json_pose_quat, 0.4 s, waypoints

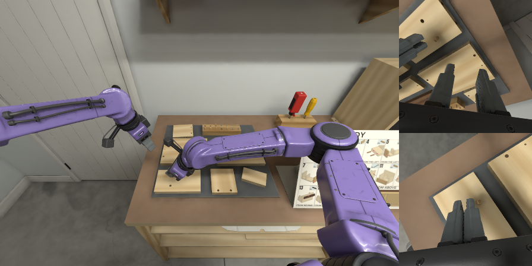R 492 -7 92, 35 45 -82, 79 -61 0, 6. L 574 55 183, 13 -22 -97, 87 50 0, 34. Base. Head -15 43. Camera 130 -22 619, 71 -20 -68, -27 -96 0
{"right": {"position": [0.492, -0.007, 0.092], "rotation": [0.130, -0.857, -0.419, -0.270], "gripper": 0.006}, "left": {"position": [0.574, 0.055, 0.183], "rotation": [0.113, 0.498, 0.858, -0.065], "gripper": 0.034}, "base": [0.000, 0.000, 0.000], "head": [-0.270, 0.750]}

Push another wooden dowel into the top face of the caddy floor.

{"right": {"position": [0.475, 0.008, 0.070], "rotation": [0.136, -0.850, -0.433, -0.267], "gripper": 0.000}, "left": {"position": [0.574, 0.056, 0.182], "rotation": [0.112, 0.495, 0.859, -0.065]}, "head": [-0.266, 0.752]}
